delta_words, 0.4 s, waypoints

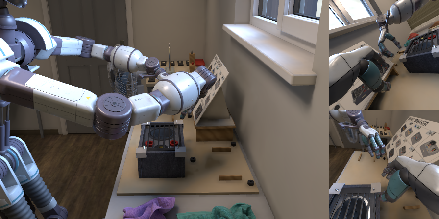R 84 551 1358, -38 92 10, 34 4 94, 59, tips 21 18 153, 34 98 155, 9 97 154. L 42 555 1541, 31 88 -35, -57 47 67, 58, tips 22 -18 153, 34 -97 155, 9 -97 155. Base. Camera 1588, -1 37 93, 100 3 0

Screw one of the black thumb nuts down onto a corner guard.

R right 7 up 1 near 44 ccw 3 tipright 4 close 11t500507500i500494500m500495500 L right 0 close 1t500500500i500500500 B500500500
